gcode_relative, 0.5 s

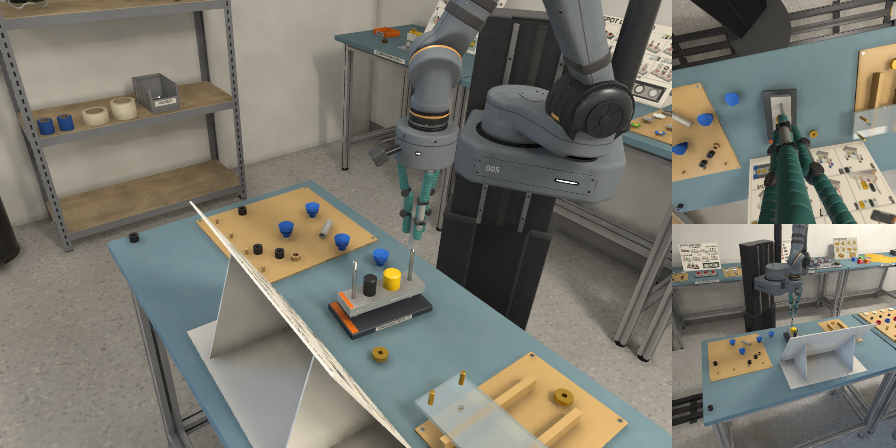R 293 -131 168, 0 0 -100, 2 100 0, 16. Base. Camera 1089 20 678, -79 -30 -54, -37 93 2

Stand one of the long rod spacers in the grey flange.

G91 G1 X-0.2 Y0.2 Z-53.0 A0.0 B0.0 C0.0 S9.9
